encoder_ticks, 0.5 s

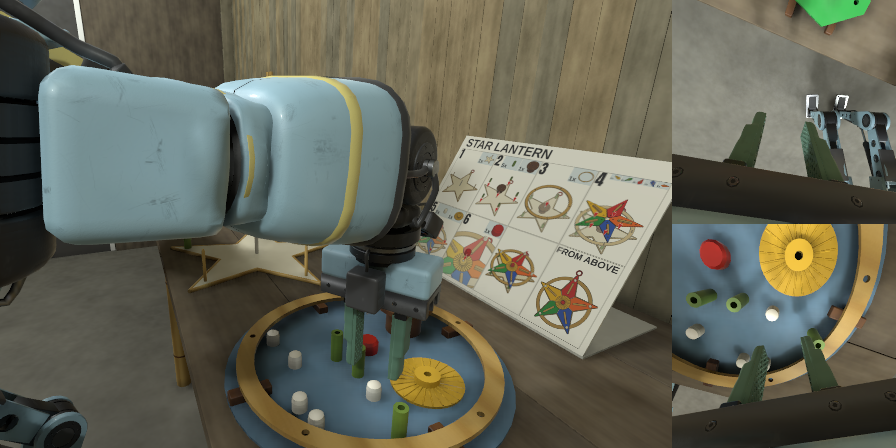R joints 114 110 -91 117 89 -83 -6, 293 -564 74, 0 0 -100, 23 -97 0, 37. L joints 130 80 -90 136 -81 96 -135, 350 335 154, -1 0 -100, -21 -98 0, 40. Torso joints 363. Base. Camera -8 -780 338, 70 65 -30, 68 -73 3
3344,3298,1016,3385,3061,1102,1982,37,3530,2953,1029,3594,1129,3143,512,40,363,0,0,2048

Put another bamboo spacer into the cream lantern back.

3343,3311,1013,3309,3065,1108,1905,37,3529,2953,1028,3594,1128,3142,512,40,364,0,0,2048
